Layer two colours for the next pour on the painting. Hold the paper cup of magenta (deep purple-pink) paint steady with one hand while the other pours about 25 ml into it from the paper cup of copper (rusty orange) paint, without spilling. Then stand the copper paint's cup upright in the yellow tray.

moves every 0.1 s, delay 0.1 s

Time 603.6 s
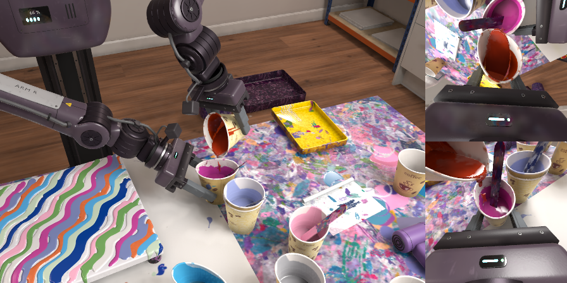C539 R501662402584553487484500401057e376588405 L510636421534593513418522553055e506539476

hold
hold
hold
L499498501501500499500
L499497501
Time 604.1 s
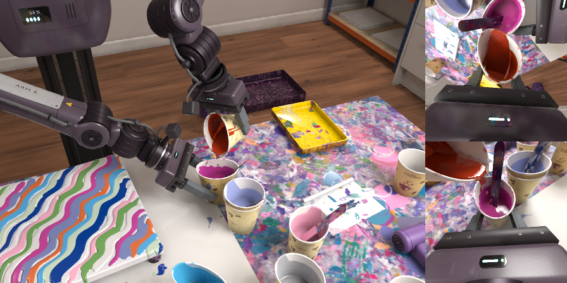C539 R501662402584553487484500401057e376588405 L510636421534593513418522553055e506539476

L498498501501500499500
hold
L499499500
hold
hold
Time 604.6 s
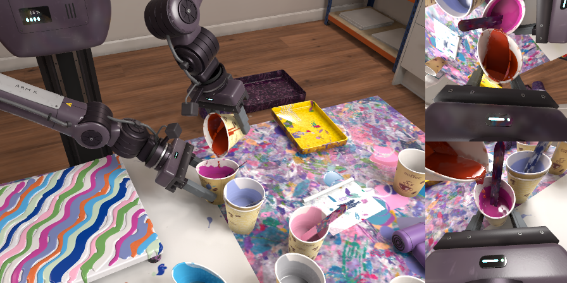C539 R501662402584553487484500401057e376588405 L510635421535593514419522554055e505539475

hold
hold
hold
hold
L499501501497500502500
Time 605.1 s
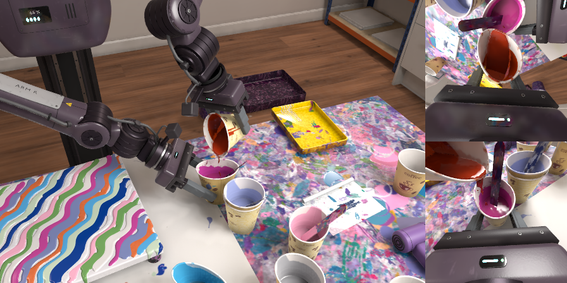C539 R501662402584553487484500401057e376588405 L510636421535593514419522554055e505539475

L499506501492500506500
L499509502489500509500
L499509502488500509500
L499508501488500509500
L499508500489500509500
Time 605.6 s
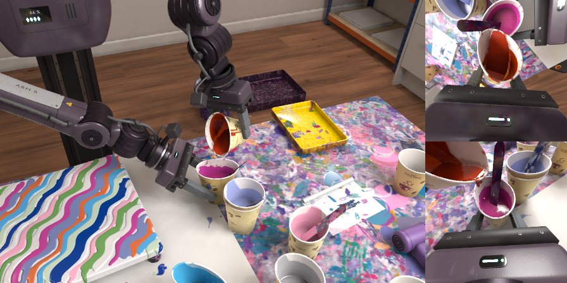C539 R501662402584553487484500401057e376588405 L510640421522597498416521550055e513543486

L499506500492500507500
hold
L498499501499500500500
hold
hold
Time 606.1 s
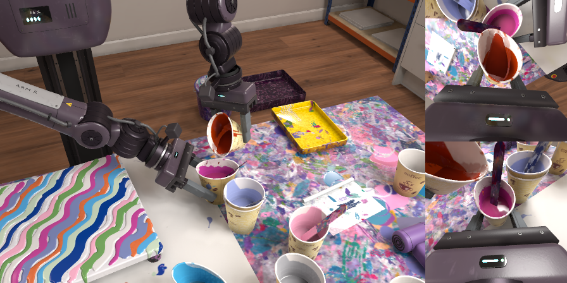C539 R501662402584553487484500401057e376588405 L510642421515598488414519548055e518548496

hold
hold
hold
hold
hold
